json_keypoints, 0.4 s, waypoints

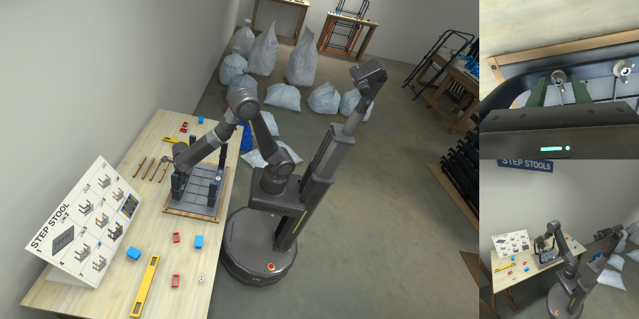R 529 138 67, -1 0 -100, -10 -100 0, 42. Base. Camera 295 918 1047, -2 -73 -68, -98 -12 16
{"arm": {"points": [530.3, 137.6, 186.8, 532.3, 168.5, 66.8, 526.4, 106.7, 66.8]}, "base": [0.0, 0.0, 0.000]}

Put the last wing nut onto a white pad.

{"arm": {"points": [529.7, 140.4, 344.2, 531.8, 171.5, 224.3, 526.6, 109.6, 224.2]}, "base": [0.0, 0.1, 0.000]}
